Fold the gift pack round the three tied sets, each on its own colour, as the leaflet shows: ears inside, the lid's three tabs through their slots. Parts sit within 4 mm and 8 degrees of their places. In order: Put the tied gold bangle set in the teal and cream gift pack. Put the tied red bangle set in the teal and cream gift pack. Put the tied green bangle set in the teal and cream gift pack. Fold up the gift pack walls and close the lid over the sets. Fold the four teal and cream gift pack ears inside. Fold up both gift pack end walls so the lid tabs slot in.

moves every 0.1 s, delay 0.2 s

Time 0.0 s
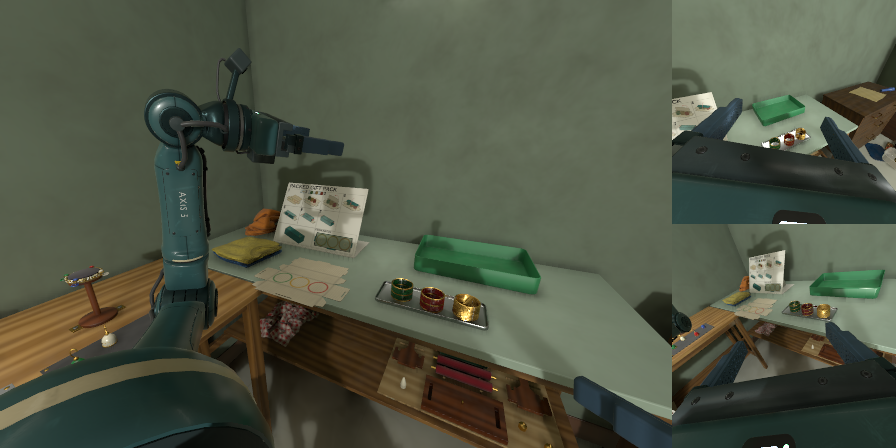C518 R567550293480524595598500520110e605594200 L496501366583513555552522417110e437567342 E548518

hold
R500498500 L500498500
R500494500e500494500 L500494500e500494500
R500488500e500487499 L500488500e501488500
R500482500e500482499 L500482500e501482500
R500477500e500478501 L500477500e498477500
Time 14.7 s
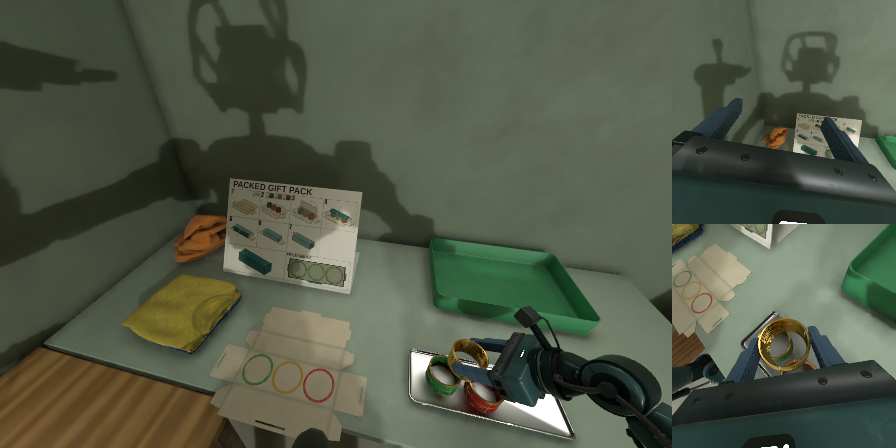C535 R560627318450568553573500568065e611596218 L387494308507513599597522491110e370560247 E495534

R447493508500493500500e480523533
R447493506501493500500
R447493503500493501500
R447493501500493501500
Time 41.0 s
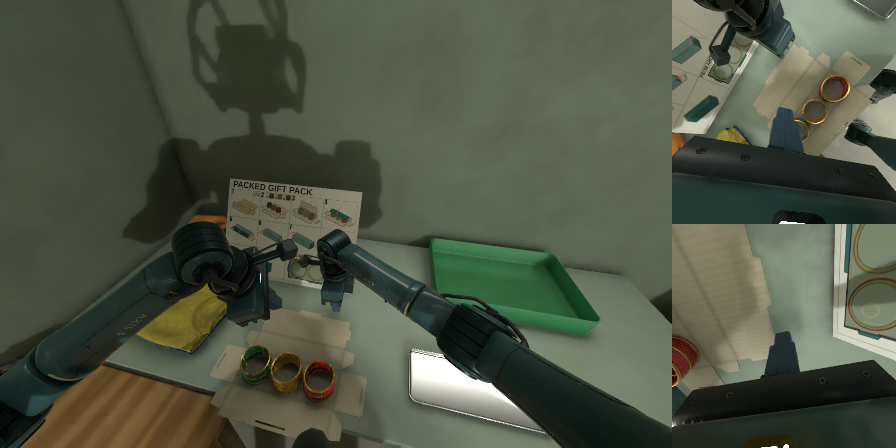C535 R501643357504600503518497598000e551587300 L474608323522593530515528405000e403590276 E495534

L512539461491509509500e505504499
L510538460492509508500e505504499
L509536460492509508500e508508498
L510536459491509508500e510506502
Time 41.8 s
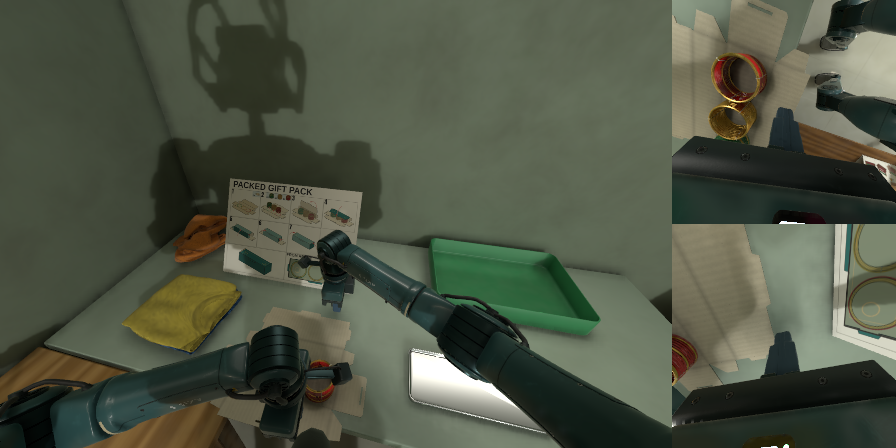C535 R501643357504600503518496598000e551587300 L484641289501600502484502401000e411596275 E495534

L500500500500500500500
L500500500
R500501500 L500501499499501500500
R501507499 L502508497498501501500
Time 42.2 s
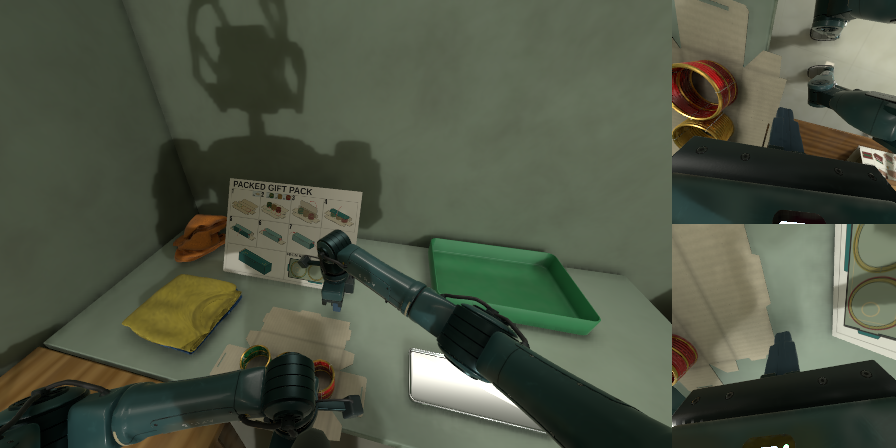C535 R501643357504600503518496598000e551587300 L485644285498600500482500402000e412596276 E495534

R502514497 L503516496497500501500
R502514497499501499500 L502516497498500501500
R501510498 L501511500
R500507499500500500500 L500508500
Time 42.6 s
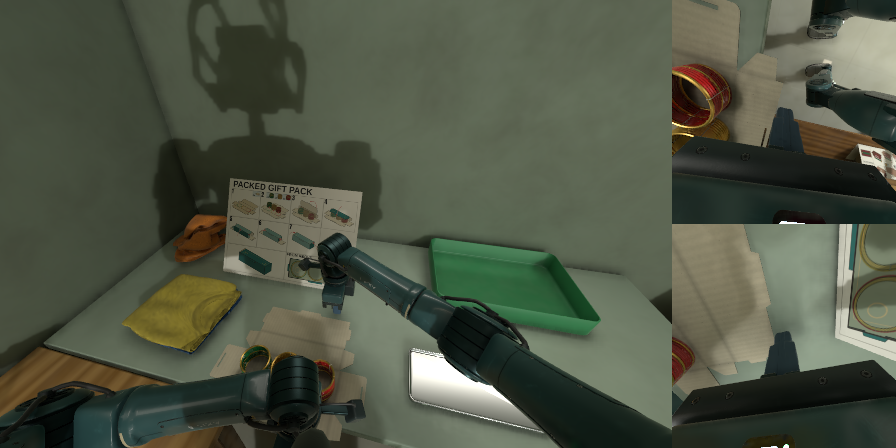C535 R502647356504600503518496598000e551589299 L486648284497600497481496402000e413598275 E495534

R500506499 L500506500
R500504498 L500503502
R499503496 L501501504
R499503494 L501500505
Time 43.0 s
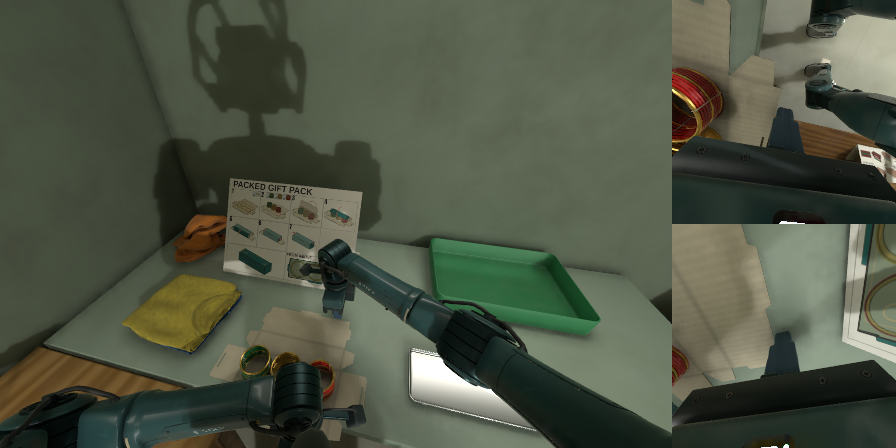C535 R502649356504600503519497598000e551589299 L486652284497600497481496402000e414598275 E495534

R498503493 L501500505
hold
hold
R499501496500499508500 L501499503499500492500
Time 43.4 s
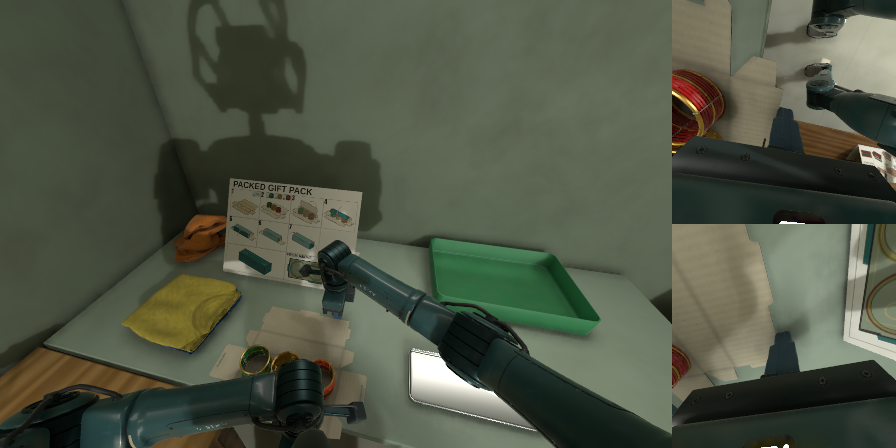C535 R502649356504600504519495598000e552590299 L486652285496600496481496402000e414598275 E495534

R499498498502499516500 L501498503497499484500
R500494498503499519500 L501496504497499481500
R499491497503499518500 L501494504497499481500
R498488494501501514500 L501492504496499481500
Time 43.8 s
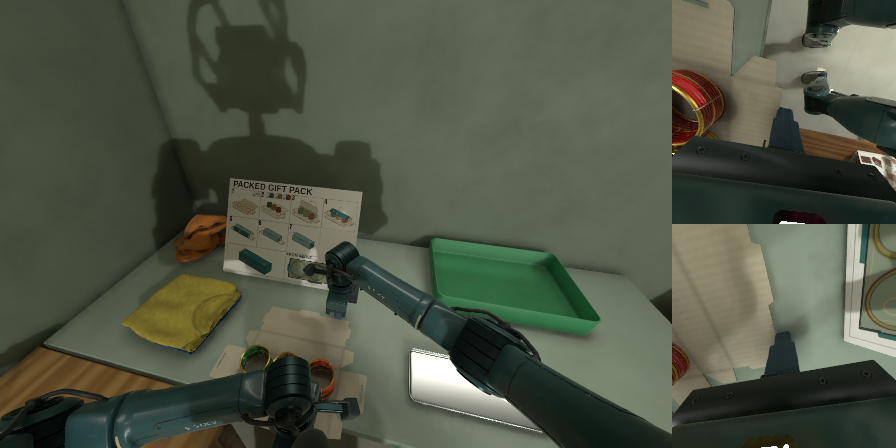C535 R502648356490599507519495598000e561594295 L487651285511599492480495402000e406597271 E495534

R497485492499503510500 L502490505496499481500
R497484490498502506500 L502489507497499481500
R497484488496501503500e502502497 L502490508497499481500
R496486486493500502500 L502491508497499482500
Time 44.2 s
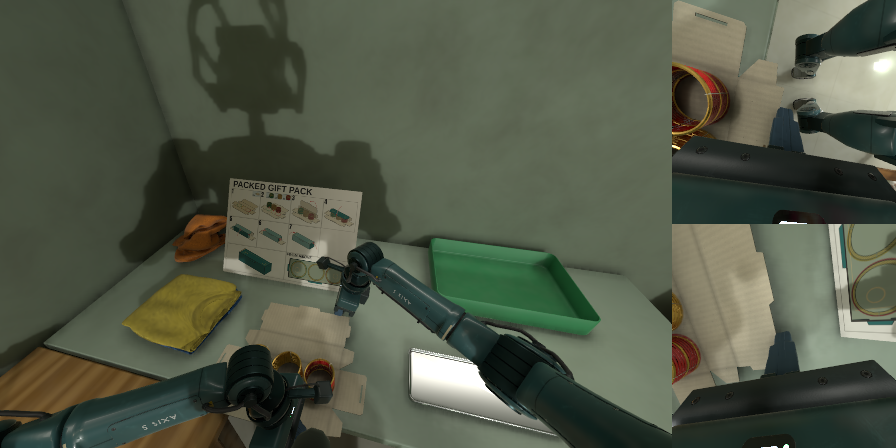C535 R501644355473596510522496598000e567596292 L487649285534593486480493402000e399595265 E495534

R495488484490499502500 L502492509498499483500
R495491485489500502500 L503493509500500486500
R495494486490500502500 L503495508503501489500
R495499487492500502500 L504496507508501492500
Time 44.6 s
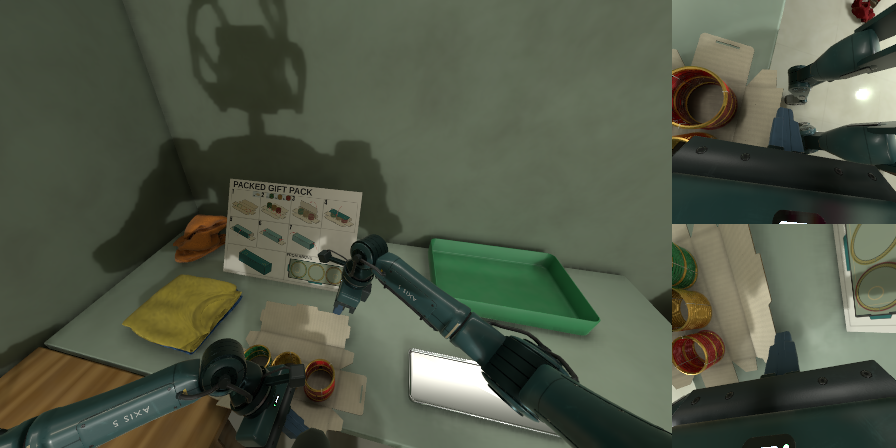C535 R500636350470595502522506597000e567596293 L488645287559578481478493403000e392593259 E495534

R495502490494500502500 L502497506513501495500
R496503492 L501497506516500496500
R496503494 L501497507517500496500
R497503495 L501497506517500496500
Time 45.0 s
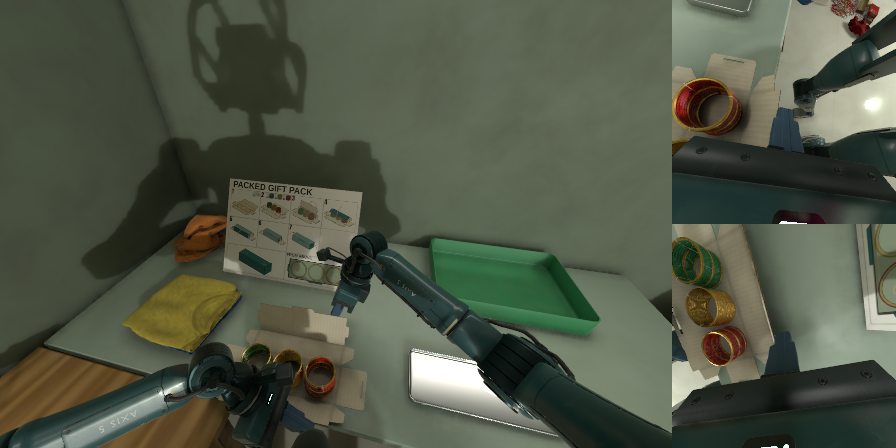C535 R499636345467594493522515596000e566596293 L489643289566574488476505403000e390593256 E495534

R498502497 L501497506516500496500
L501498503510500498500
hold
R500501500
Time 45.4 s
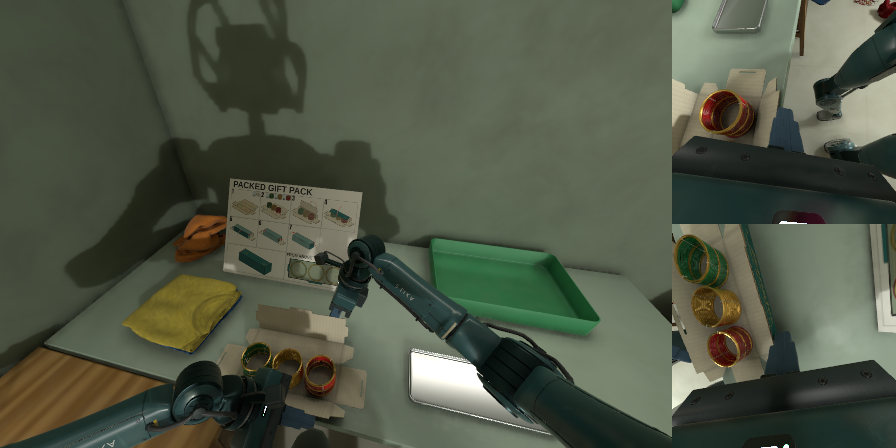C535 R497637343467594492522516596000e566597292 L490642292571570507477532408000e387593250 E495534

hold
R499500499499500501540
R495495497498499506540 L500501501502498499500
R491491495497498511540 L501501501503496498500
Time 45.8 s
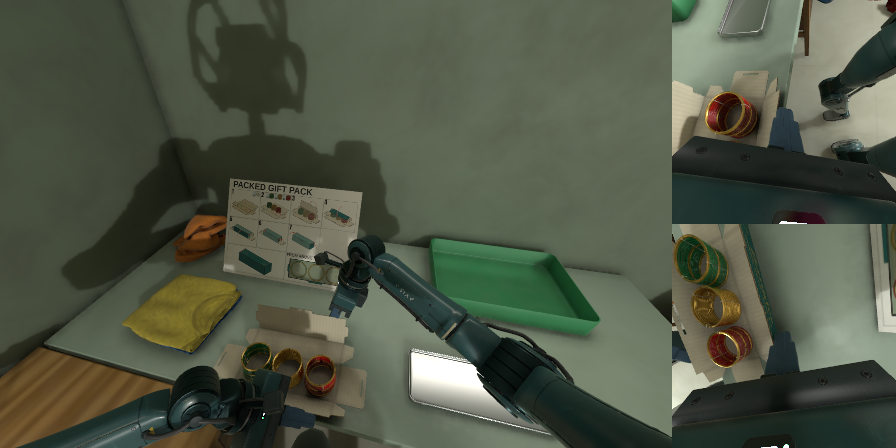C535 R497637343467594492522516596000e566597292 L490642292571570508477533408000e387593250 E495534

R490490487497499513534 L500501501504497498500
R492491482497502513500 L500500501505499499500
R498493485496503513500 L500500500505500499500
R503495490496503513500 L501500500504500499500
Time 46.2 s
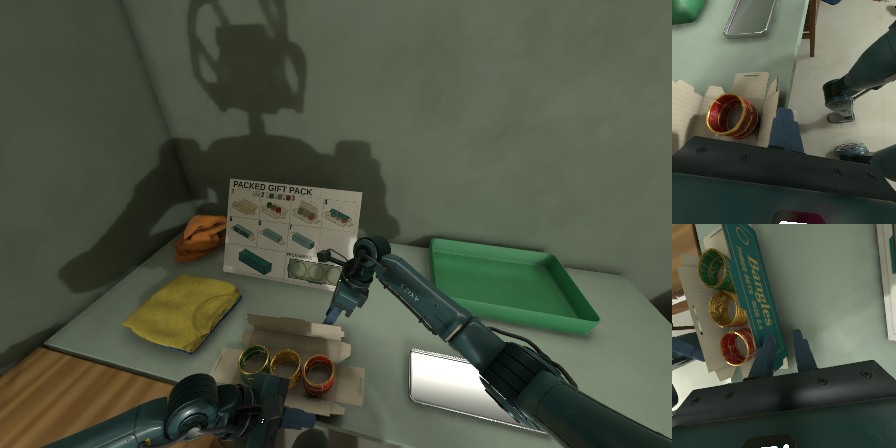C535 R494633339453587488518523596034e569601288 L490642292572568514482538409000e386593247 E495534

R502497487496504513500e509514479 L500500501504500500500
R500500482496504512500 L500500501505500499500
R497503480496504512500 L500501500505500499500
R497506481496504512500 L500501500505500499500
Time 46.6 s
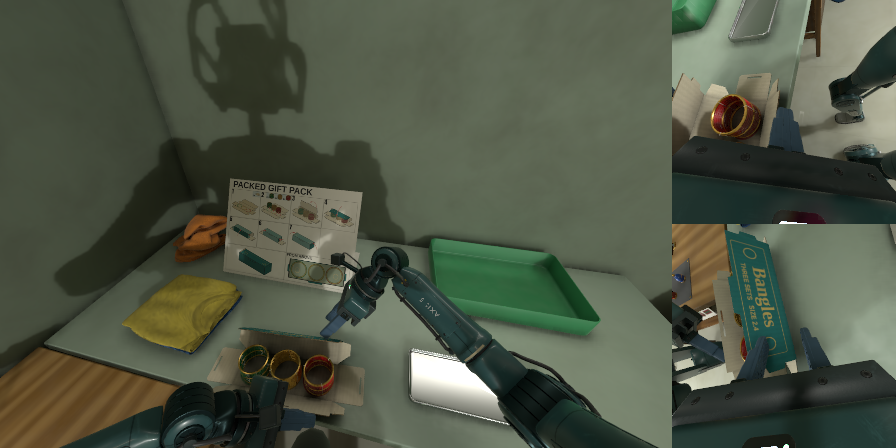C535 R494632334438577486518531593045e572605282 L490642292572567518482543412000e386594245 E495534

R498507483496504512500 L500500501505500500500
R499507486496504511500 L500500500504500500500
R499507490497503507500 L500500500504499499500
R499510492 L500500500505500499500
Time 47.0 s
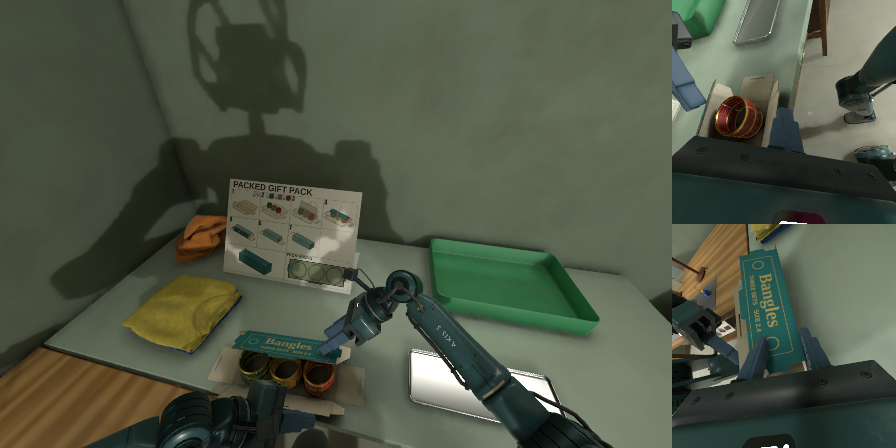C535 R493634326423562487517541590045e576612268 L490642292573564523482551416000e386594243 E495534

R499508494 L500501501505500499500
R499506497 L500500501504500499500
hold
hold
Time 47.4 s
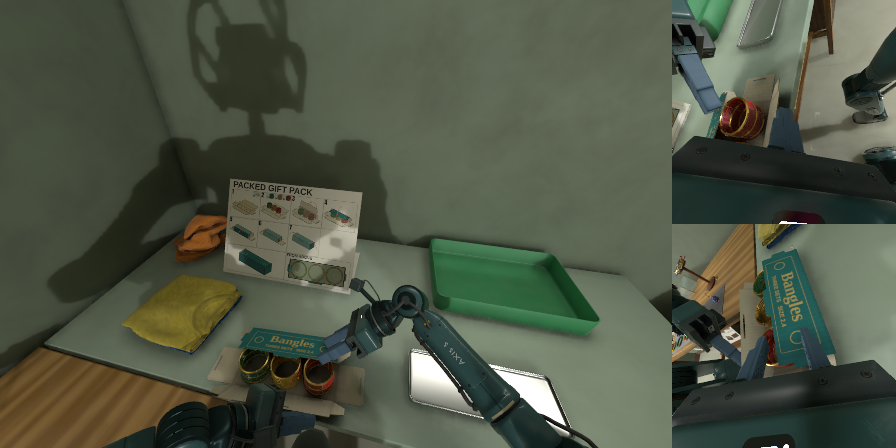C535 R493636323420558488517542589045e576613266 L490642292574561528484557419000e386594241 E495534

hold
R501501500493497500500
R501497502487495501500
R501495504486496502500
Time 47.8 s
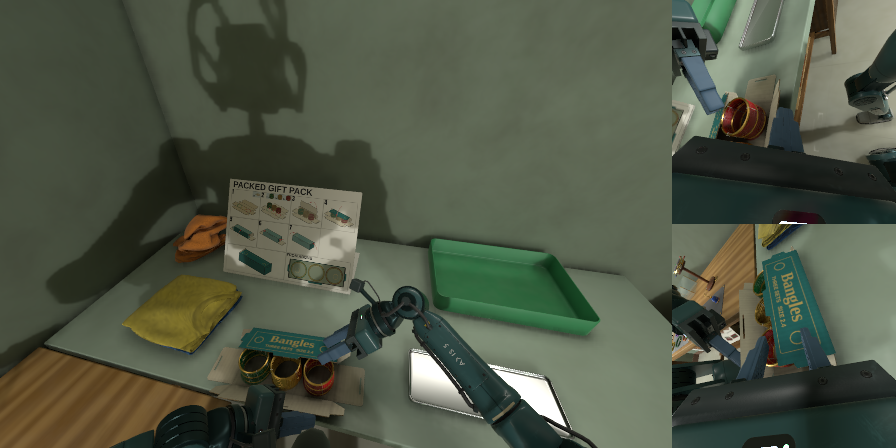C535 R493636324419558488517542589045e576613266 L490642292574561529484557420000e386594240 E495534

R500494504488499502500
R500496502493500501500
hold
hold
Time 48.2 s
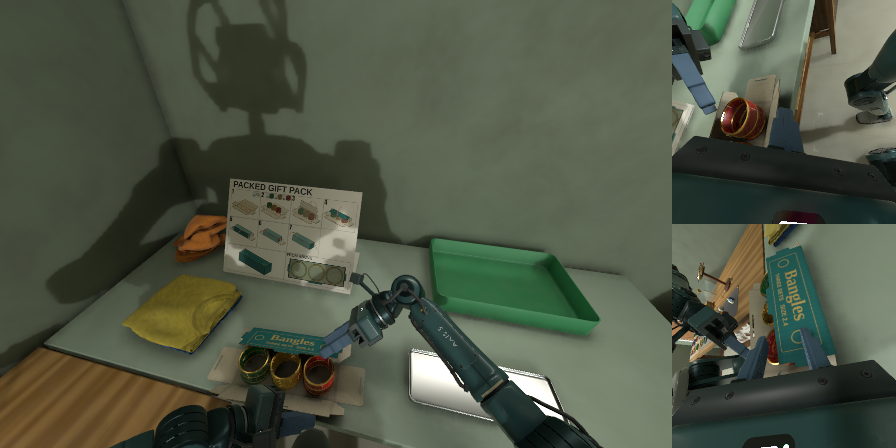C535 R493634325419552474512559580045e573611272 L490642292574561528484557420000e385594240 E495534

hold
R500501500497500500466
R500501500494500500500
R500501501495500500500
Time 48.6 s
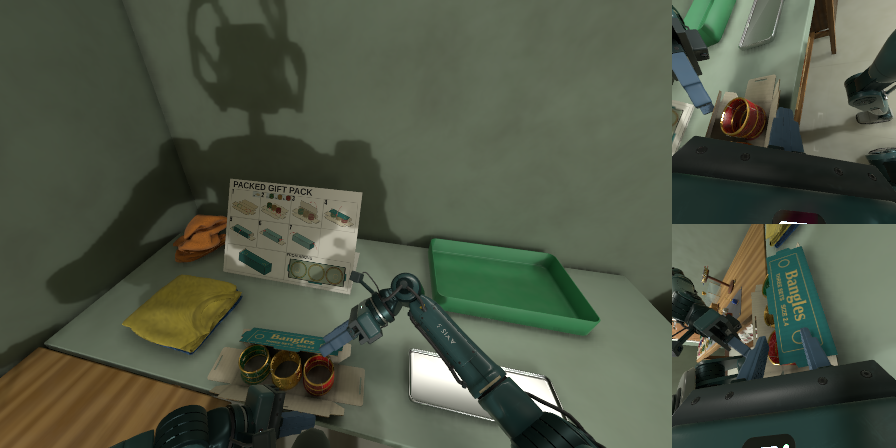C535 R493634325419551472512561579042e573610273 L490642292574561528484557420000e385594240 E495534

hold
hold
R500500501
R500499504505500500500
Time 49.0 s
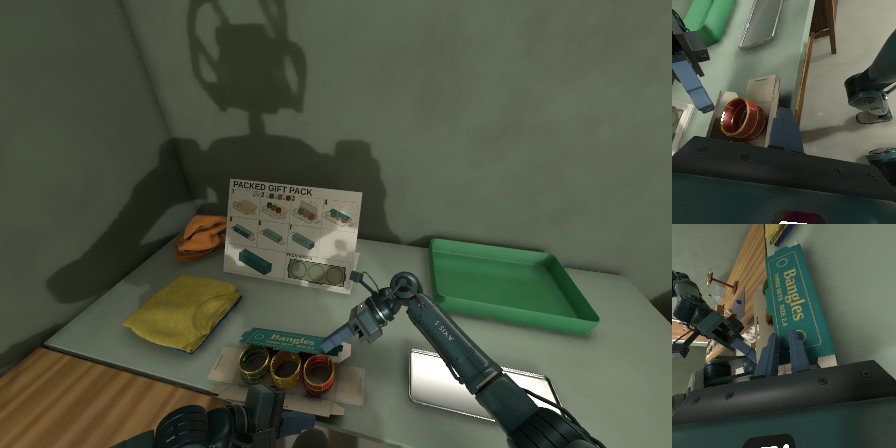C535 R493634325419550470511564576011e572610274 L490642292574561528484557420000e386594240 E495534

R500498506510500499500e501501498
R501497507512500498500e502501498
R501496508511500498500e503500499
R501498505507500499500
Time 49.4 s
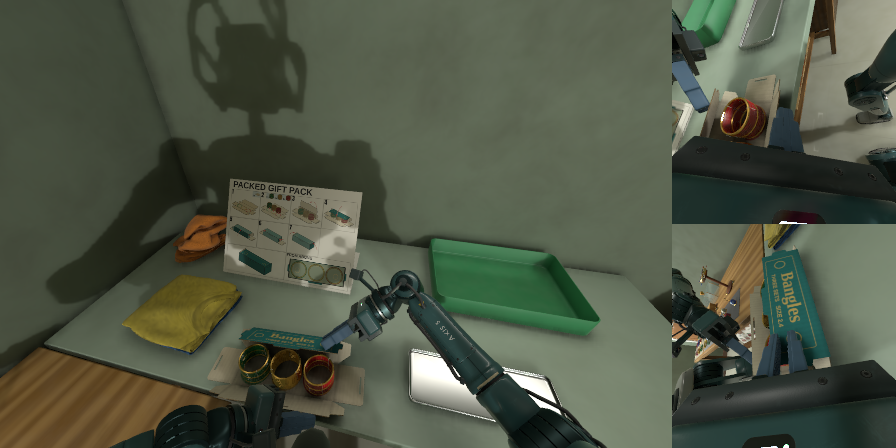C535 R493633327419554476512555583011e573610273 L490642292574561528484557420000e386594240 E495534

hold
R500500500
hold
R500500501500500500540
R500503506500499499540
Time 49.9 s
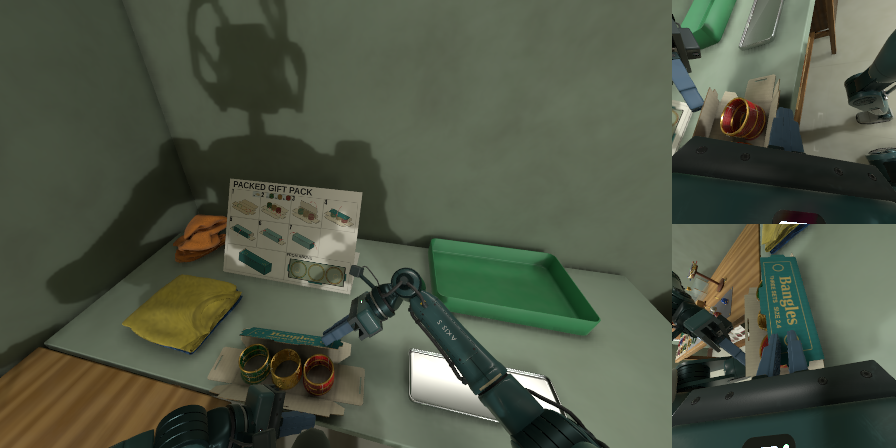C535 R494632329420556480513549586011e573610273 L490642292574561528484557420000e386594240 E495534

R499506510499499498540
R499507510499499498540
R500507509500499498532
R501507507500499498500
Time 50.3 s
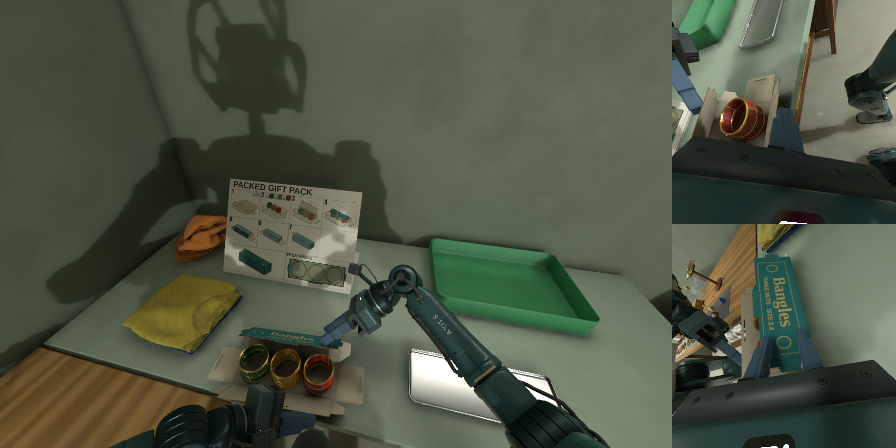C535 R493634332421558478513550586043e571608276 L490642292574561528484557420000e386594240 E495534

R501506506499499498500
R500507502498499498500
R500508499497499498500
R499508497497499499500
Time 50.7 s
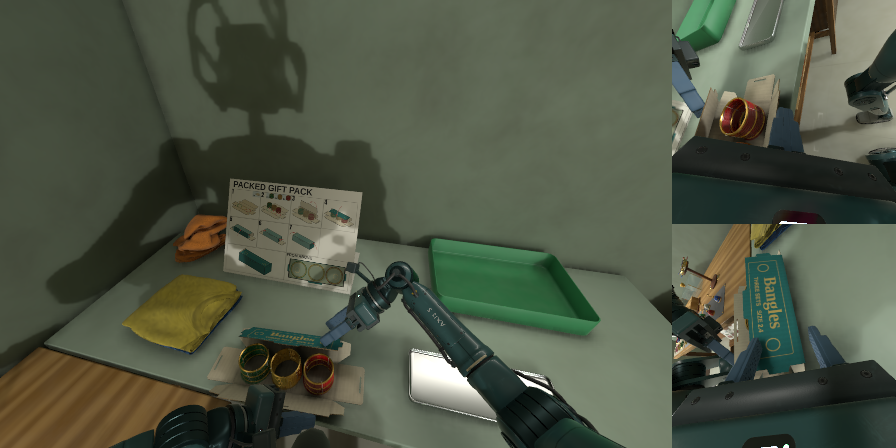C535 R494637334423559476512551585066e570607279 L490642292574561528484557420000e386594240 E495534

R499508496496500500500
R500506497496500501500
R500505498496500501500
hold
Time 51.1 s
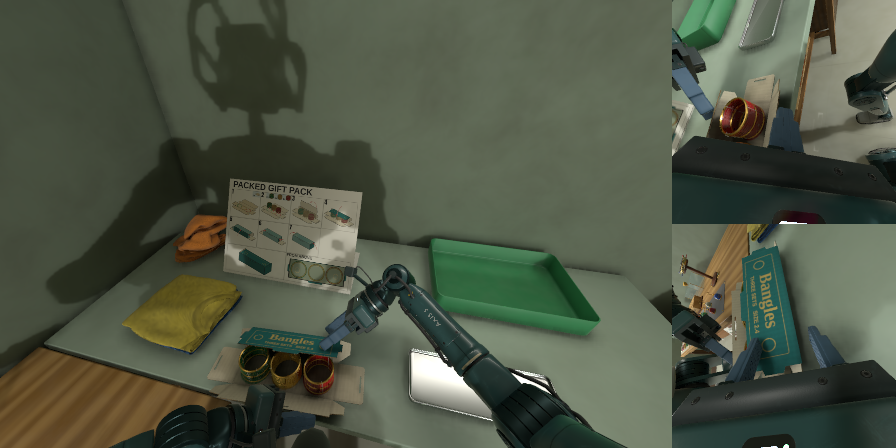C535 R494640333424558472512556582066e569607280 L490642292574561528484557420000e386594240 E495534

hold
hold
R499498496500500500484
R499495492
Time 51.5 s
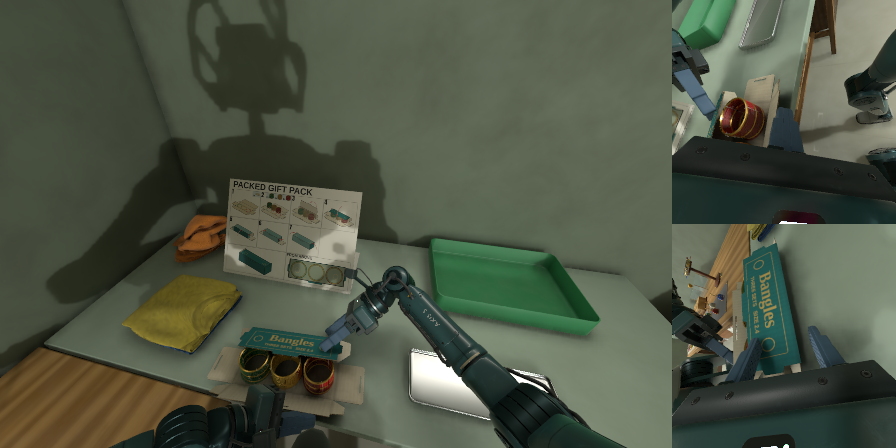C535 R493640333423557471512557581066e568607280 L490642292574561528484557420000e386594240 E495534

R499494491502500500500
R498494492504500501500
R498495490505501501500
R498495490505502501500
